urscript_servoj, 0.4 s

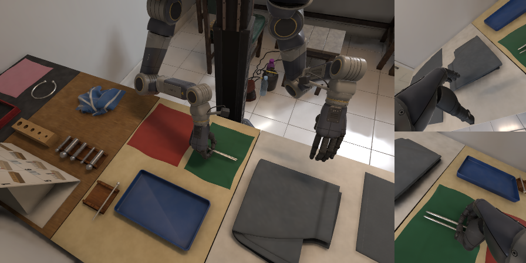R joints 17 34 -78 101 12 -86 83, 408 55 16, -15 32 -94, 97 -16 -20, 0, tips 18 36 106, 19 52 108, 6 44 66, -10 42 59, -21 41 53. L joints 96 24 -49 124 45 -103 -20, 339 389 128, 0 0 -100, -100 0 0, 96, tips 15 12 123, 21 -106 124, 4 -106 125, -13 -107 122, -28 -104 102. Torso joints 564. Base. Camera 846 222 800, -53 -26 -81, -33 94 -9
servoj([0.3027, 0.5891, -1.3577, 1.7603, 0.2150, -1.4962, 1.4455]) # right
rq_move(255) # right
set_thumb([0.018, 0.036, 0.106]) # right
set_index([0.019, 0.052, 0.108]) # right
set_middle([0.006, 0.044, 0.066]) # right
set_ring([-0.010, 0.042, 0.059]) # right
set_little([-0.021, 0.041, 0.053]) # right
servoj([1.6819, 0.4180, -0.8599, 2.1657, 0.7769, -1.8001, -0.3499]) # left
rq_move(0) # left
set_thumb([0.015, 0.012, 0.123]) # left
set_index([0.021, -0.106, 0.124]) # left
set_middle([0.004, -0.106, 0.125]) # left
set_ring([-0.013, -0.107, 0.122]) # left
set_little([-0.028, -0.104, 0.102]) # left
set_torso([0.564])
set_base([0.000, 0.000, 0.0000])

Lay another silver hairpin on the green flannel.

servoj([0.3248, 0.5561, -1.3822, 1.7293, 0.1846, -1.4474, 1.4371]) # right
rq_move(251) # right
set_thumb([0.018, 0.033, 0.106]) # right
set_index([0.019, 0.055, 0.108]) # right
set_middle([0.006, 0.045, 0.066]) # right
set_base([0.000, 0.000, 0.0001])
